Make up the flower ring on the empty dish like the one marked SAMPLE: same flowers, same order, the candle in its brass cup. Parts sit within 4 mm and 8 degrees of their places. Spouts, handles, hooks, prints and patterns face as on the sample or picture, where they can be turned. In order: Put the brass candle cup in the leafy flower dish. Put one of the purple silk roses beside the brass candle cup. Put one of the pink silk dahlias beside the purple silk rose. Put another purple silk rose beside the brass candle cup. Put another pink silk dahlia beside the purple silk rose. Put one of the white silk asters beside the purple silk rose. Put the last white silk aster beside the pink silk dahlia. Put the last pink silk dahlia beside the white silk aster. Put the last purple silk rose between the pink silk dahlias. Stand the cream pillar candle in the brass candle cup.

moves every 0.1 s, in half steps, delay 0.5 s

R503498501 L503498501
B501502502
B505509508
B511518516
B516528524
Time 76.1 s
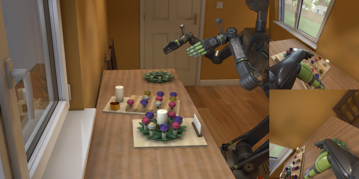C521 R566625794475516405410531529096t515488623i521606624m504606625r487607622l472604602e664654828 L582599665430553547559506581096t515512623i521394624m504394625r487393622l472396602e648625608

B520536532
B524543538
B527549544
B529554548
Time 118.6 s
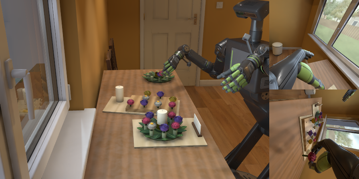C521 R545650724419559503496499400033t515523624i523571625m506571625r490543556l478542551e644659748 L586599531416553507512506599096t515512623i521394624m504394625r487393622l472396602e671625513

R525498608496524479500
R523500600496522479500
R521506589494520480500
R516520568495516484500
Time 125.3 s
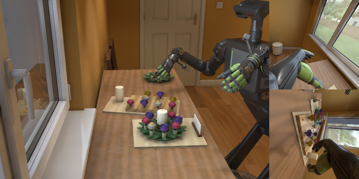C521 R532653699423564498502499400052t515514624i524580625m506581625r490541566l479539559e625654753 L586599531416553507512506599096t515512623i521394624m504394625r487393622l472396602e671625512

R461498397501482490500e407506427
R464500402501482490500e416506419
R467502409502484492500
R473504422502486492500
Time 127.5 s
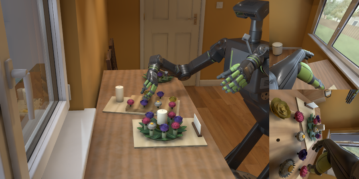C521 R512657642439576477534500406052t515514624i524580625m506581625r490541566l479539559e579651720 L586599530416553507512505599096t515512623i521394624m504394625r487393622l472396602e671625512

R501524502
R501510502
hold
hold
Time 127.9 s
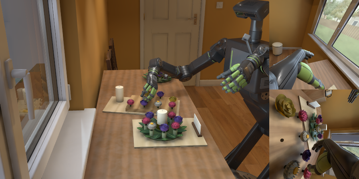C521 R511664641439576477535500406052t515514624i524580625m506581625r490541566l479539559e582654720 L586599530416553507512505599096t515512623i521394624m504394625r487393622l472396602e671625513

Rt500506500i500494500m500494500
Rt500502500i500499500m500499500
Rt500506500i499497500m500497500r500500499l500500499
Ri500495500m500495500r500499500l501500500
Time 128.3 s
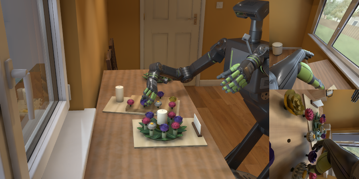C521 R511669642439576477535500406052t515514624i524580625m506581625r490541566l479539559e583655720 L586599530416553507512505599096t515512623i521394624m504394625r487393622l472396602e671625513

Ri500496500m500495500
Rt500499500i500496500m501495500l500500501
Rt500502500i499500500m501500500
Rt500507499i499499500m500498499r500501498l500500499
Rt501512498i500497499m500497498r500500497l501500497
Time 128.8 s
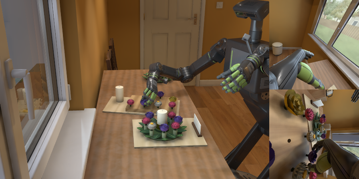C521 R511668642439576477534500406044t515518624i524577625m506578625r490540566l478539559e583655720 L586599530416553507512505599096t515512623i521394624m504394625r487393622l472396602e671625513

Ri500496499m500495498r500500497
Rt501511498i500494499m500494498r500500497l501501497
Rm500494499r500500497
Rr500500497l500500498
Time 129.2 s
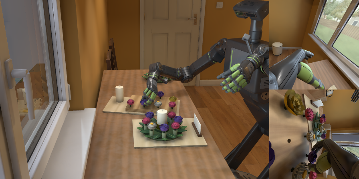C521 R511668642439576477534500406041t515518624i523574625m507575626r490540566l479539560e583655720 L586599530416553507512505599096t515512623i521394624m504394625r487393622l472396602e671625513

Rr500500497l500500498
hold
Rr500501497l500501498
R503488501
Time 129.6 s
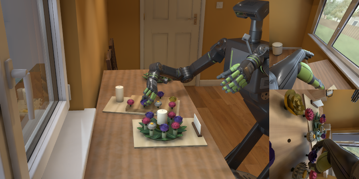C521 R511668642439576477534500406037t515521624i524573625m507574624r490540562l479540556e583655720 L586599530416553507512505599096t515512623i521394624m504394625r487393622l472396602e671625513

R503478501
R501466502m499495499r499501499l500501498
R501458504
R500448512498502501500
R503444522500506500500t500509499i500495500m500495499r500501499l500501499
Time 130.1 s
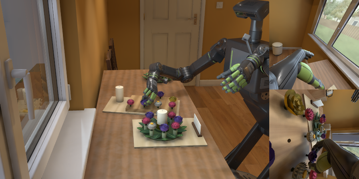C521 R511668642439576477534500406035t516522624i524572625m507573625r491540558l479540553e583655720 L586599530416553507512505599096t515512623i521394624m504394625r487393622l472396602e671625513

R508444545500510500500
R509450568500512500500
R512462588500514500500t500511498i499495499m500494499r500501499e525486556
R513470599500516500500e535488563
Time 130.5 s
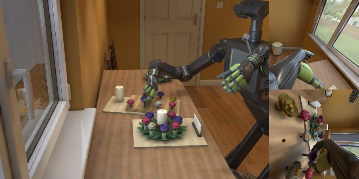C521 R511661642439576477534500406034t516523624i524572625m506572625r490541557l478541551e580652721 L586599530416553507512505599096t515512623i521394624m504394625r487393622l472396602e671625513

R514482605500518500500e545486568
R513488607500518500500
R513492607500518500500
R514496605502518499500
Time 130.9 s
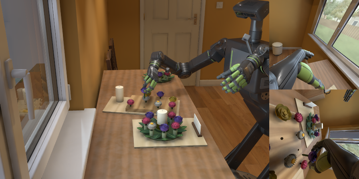C521 R513650653437575482527500404034t515523624i524571625m506572625r490542556l478542551e582648730 L586599530416553507512505599096t515512623i521394624m504394625r487393622l472396602e671625513

R514498605502518499500e560488551
R514498605500518500500e560496540
R513500607500518500500e558502529
R513498607502518499500e552506521
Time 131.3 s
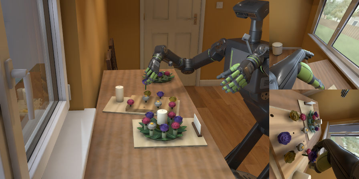C521 R515646676435575490514499401033t515523624i524571625m506571625r490543556l478542550e593645745 L586599531416553507512505599096t515512623i521394624m504394625r487393622l472396602e671625513

R513498607502520499500
R513500607500520500500
R512500605500518500500
R512500605502518499500
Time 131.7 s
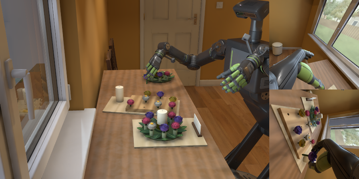C521 R518646699434575498501499400033t515523624i524571625m506571625r490543556l478542550e606644754 L586599531416553507512505599096t515512623i521394624m504394625r487393622l472396602e671625512

R513500607502520499500
R513500607502520499500
R512500605502518499500
R512500605502518499500
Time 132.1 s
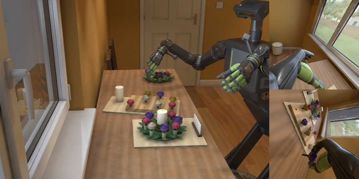C521 R520646722434575507488499401032t515523624i524571625m506571625r490543556l478542550e615646756 L586599531416553507512506599096t515512623i521394624m504394625r487393622l472396602e671625513

R512500605500518500500
R512498605500520500500
R513500604502520499500
R513502604503518501500
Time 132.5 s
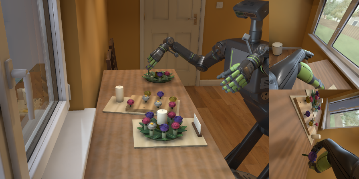C521 R523646745436576516475499403032t515523624i524571625m506571625r490543556l478542550e620647757 L586599531416553507512506599096t515512623i521394624m504394625r487393622l472396602e671625512

R512506605503518501500
R511512600502518499500
R510518592500518500500
R508524581501516502500
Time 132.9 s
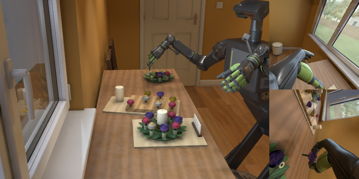C521 R526646768439576524462499408032t515523624i524571625m506571625r490543556l478542550e621645758 L586599531416553507512506599096t515512623i521394624m504394625r487393622l472396602e671625512

R507532562503512501500
R507536543502508499500
R504532524502506499500
R501524509
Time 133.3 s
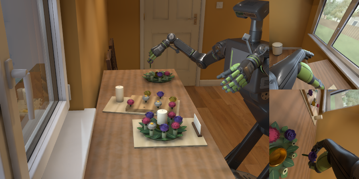C521 R528649791443576532450499413032t515523624i524571625m506571625r490543556l478542550e620641760 L586599531416553507512506599096t515512623i521394624m504394625r487393622l472396602e671625513

R500512500
Rt499510498i500495499
hold
hold
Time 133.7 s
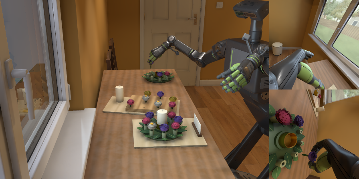C521 R530657804446576536444499417032t515523624i524571625m506571625r490543556l478542550e619641760 L586599531416553507512506599096t515512623i521394624m504394625r487393622l472396602e671625512

hold
hold
R501498494
hold
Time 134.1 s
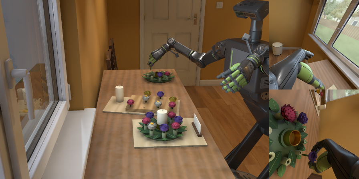C521 R529659804446576537443500418032t515523624i524570625m506571625r490543556l478542550e619641760 L586599531416553507512506599096t515512623i521394624m504394625r487393622l472396602e671625512

hold
R501496497t501509498i500496499
hold
hold
R499500496498500501500
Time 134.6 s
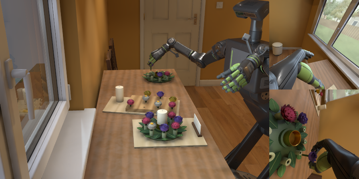C521 R530659804446576537443500418032t514523624i524570625m506571625r490543556l478542550e619642760 L586599531416553507512506599096t515512623i521394624m504394625r487393622l472396602e671625512

R497502492496500501500
R497506495
R499510498
R501516497
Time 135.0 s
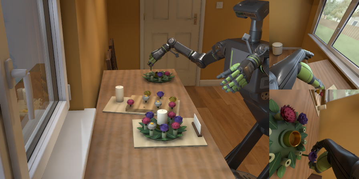C521 R530659804446576537443500418032t515523624i524570625m506571625r490543556l478542550e619642760 L586599531416553507512506599096t515512623i521394624m504394625r487393622l472396602e671625512

R501522497
R502522499t501510498
R502518499
R501514497
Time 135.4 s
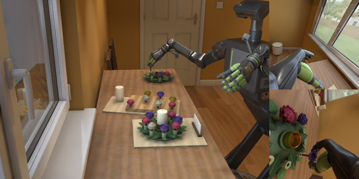C521 R529661803446576536443498418032t515523624i524570625m506571625r490543556l478542550e619642759 L586599531416553507512506599096t515512623i521394624m504394625r487393622l472396602e671625512

R501510497
hold
hold
hold
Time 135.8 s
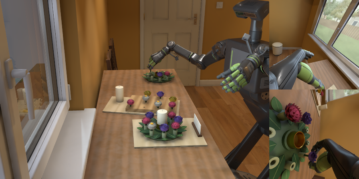C521 R529666803446576536443498418032t515523624i524570625m506571625r490543556l478542550e619644758 L586599531416553507512506599096t515512623i521394624m504394625r487393622l472396602e671625512

Rt501506499i499498499m500497499
Rt500501500i500499500m500499500
Rt500498500i500502500m500502500
Rt500496500i500504500m500504500
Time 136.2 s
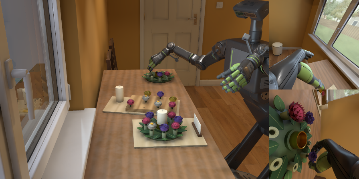C521 R529668803446576536443498418032t515523624i524570625m506571625r490543556l478542550e619645758 L586599531416553507512506599096t515512623i521394624m504394625r487393622l472396602e671625512

Rt500492500i500509500m500509500r500499502l500499501
Rt500492500r500499504l500499503
Rm500505500r500498507l501498506
Rt500498500m500501500l501499504
Ri499501500r500500503l501497504
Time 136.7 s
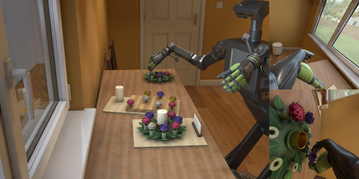C521 R529668803446576536443498418037t515521624i524572625m506573625r490543556l478542550e619645758 L586599531416553507512506599096t515512623i521394624m504394625r487393622l472396602e671625512

Rr500500502l501499503
R502494499r500500502
R502484499r500500502
R499474498r500500502l500500501
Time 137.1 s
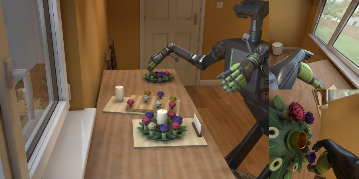C521 R529668803446576536443498418052t515513624i524580625m506581625r490541562l478540555e619645758 L586599531416553507512506599096t515512623i521394624m504394625r487393622l472396602e671625512

R499464498l500500501
R498460489l500500501
R496458472e509494506
R490460449500498500500
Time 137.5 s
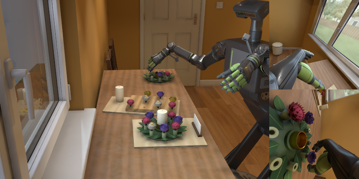C521 R529667803446576536443498418052t515513624i523580625m506581625r490541564l479539558e619644758 L586599531416553507512506599096t515512623i521394624m504394625r487393622l472396602e671625512

R485468426
R479480411500498500500
R477488400500496500500
R477490396500496500500
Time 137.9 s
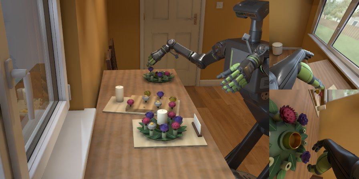C521 R528659801446576536443498418052t515513624i523580625m506581625r490541566l479539559e619643759 L586599531416553507512506599096t515512623i521394624m504394625r487393622l472396602e671625512

R476494391500496500500
R475496392500496500500
R475498392500496500500
R476498394500496500500
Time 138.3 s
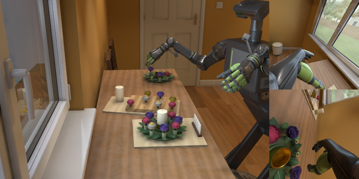C521 R524654783446576535444499417052t515513624i523580625m506581625r490541566l479539559e621647757 L586599531416553507512506599096t515512623i521394624m504394625r487393622l472396602e671625513

R477498393
R477498393498496501500
R476498394498496501500
R476498394500496500500
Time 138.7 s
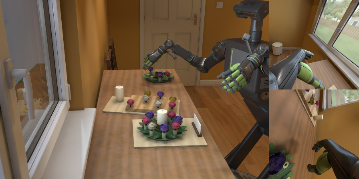C521 R519654760445576534446499416052t515513624i523580625m506581625r490541566l479539559e620650755 L586599531416553507512506599096t515512623i521394624m504394625r487393622l472396602e671625512

R477498396500496500500
R477498396500496500500
R476498394500496500500
R477498393500496500500e440510460
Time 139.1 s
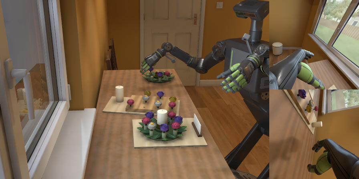C521 R513654737444576533448499414052t515513624i523580625m506581625r490541566l479539559e615650753 L586599531416553507512506599096t515512623i521394624m504394625r487393622l472396602e671625512

R477498393498494501500e439516447
R478498394e442518440
R477498396500496500500e442516433
R477498396500496500500
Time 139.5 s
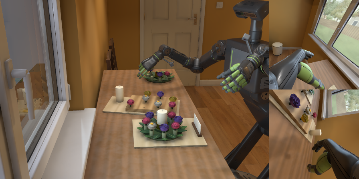C521 R508653714444576532450500413052t515513624i523580625m506581625r490541566l479539559e605649750 L586599531416553507512506599096t515512623i521394624m504394625r487393622l472396602e671625512

R476498394498496501500
R477500393498496501500
R478500394500496500500
R478500402500496500500
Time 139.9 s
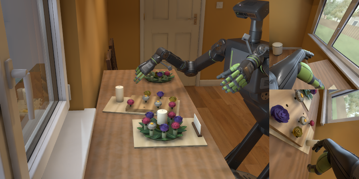C521 R503654691443576531453500412052t515513624i523580625m506581625r490541566l479539559e592652737 L586599531416553507512506599096t515512623i521394624m504394625r487393622l472396602e671625512

R480500408
R483502420498496501500
R487504432
R489506450
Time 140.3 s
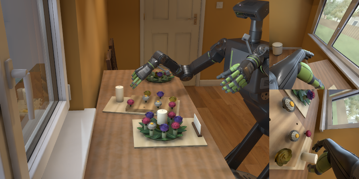C521 R497654668443577529455500411052t515513624i523580625m506581625r490541566l479539559e581654720 L586599530416553507512505599096t515512623i521394624m504394625r487393622l472396602e671625512

R493508464
R496506479500498500500
R500502493
hold
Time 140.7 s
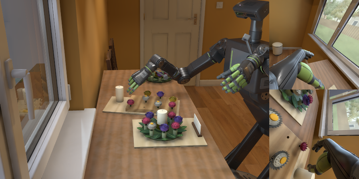C521 R493655650442577528457500410052t515513624i523580625m506581625r490541566l479539559e575653706 L586599530416553507512505599096t515512623i521394624m504394625r487393622l472396602e671625512

R502500503
hold
hold
hold
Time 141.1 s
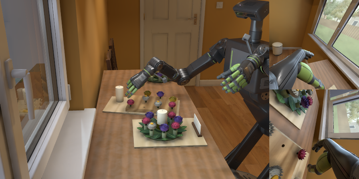C521 R492656644442576528458500409052t515513624i523580625m506581625r490541566l479539559e574652701 L586599530416553507512505599096t515512623i521394624m504394625r487393622l472396602e671625512

R502498506
hold
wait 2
R503516501
R503534498498500501500
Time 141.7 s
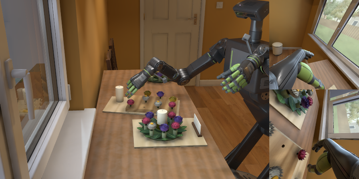C521 R492656644442577527458500409052t515513624i523580625m506581625r490541566l479539559e574653702 L586599530416553507512505599096t515512623i521394624m504394625r487393622l472396602e671625512

R504544499
R503544501
R501536502
R501524502
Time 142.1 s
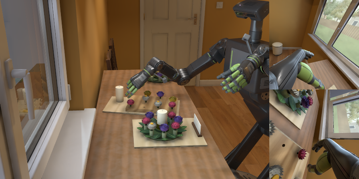C521 R492658645442576527458500409052t515513624i523580625m506581625r490541566l479539559e575653702 L586599530416553507512505599096t515512623i521394624m504394625r487393622l472396602e671625512

R501510502
hold
hold
hold
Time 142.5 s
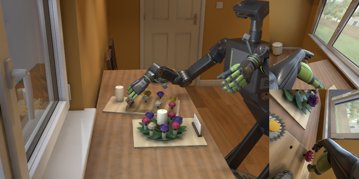C521 R492667644442576527458500409052t515513624i523580625m506581625r490541566l479539559e578657703 L586599530416553507512505599096t515512623i521394624m504394625r487393622l472396602e671625512

Rt500510500i500490500m500489500
Rt501505500i500498500m500498500
Ri500497500m500497500
Rt500498500i500496500
Ri500496500m500499500
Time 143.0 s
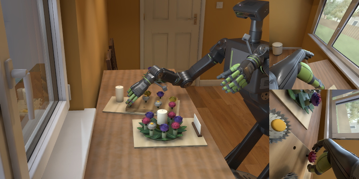C521 R492669644441576527458500409052t515513624i523580625m506581625r490541566l479539559e579657703 L586599530416553507512505599096t515512623i521394624m504394625r487393622l472396602e671625512

Ri500496500
Rt500503500i500501500m500499500
Rt501508499i500498500m500496499r500500499l500500499
Rt501512498i500496499m500495498r500500497l500500497
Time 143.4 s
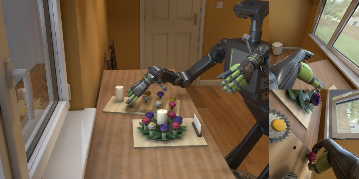C521 R492669644441576527458500409042t515518624i523575625m506576625r490541566l479539559e579657703 L586599530416553507512505599096t515512623i521394624m504394625r487393622l472396602e671625512

Ri499494499m500495498l501500497
Rt500511499i499493499m500494499r500500497
Rr500500497l501501497
hold
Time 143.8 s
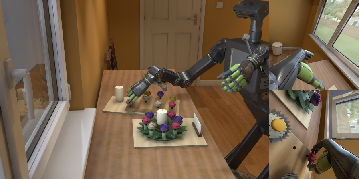C521 R492669644441576527458500409041t515518624i524573625m506575625r490541566l479539559e579657703 L586599530416553507512505599096t515512623i521394624m504394625r487393622l472396602e671625512

Rr500500497
Rt501510498r500500497l500500498
R502494503
R502484503t501511498i500493499m500494499r500501497l500501498
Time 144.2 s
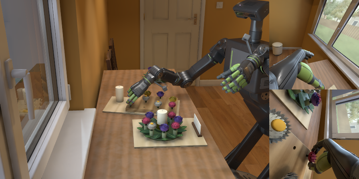C521 R492669644441576527458500409037t515520624i523571625m506573625r490541562l479539556e579657703 L586599530416553507512505599096t515512623i521394624m504394625r487393622l472396602e671625512

R501472502
R501462502
R501454509r499501499l500501499
R504448524500502500500
R510450544500504500500
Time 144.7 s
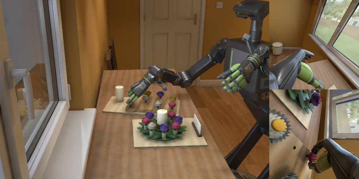C521 R492668644442576527458500409035t515522624i523571625m506572625r490541558l479540553e578657703 L586599530416553507512505599096t515512623i521394624m504394625r487393622l472396602e671625512

R516456568500506500500
R521468589500508500500e516500554
R522478603500508500500t500510498i499496499m500497499r500501499
R524486606499508498500t500509498
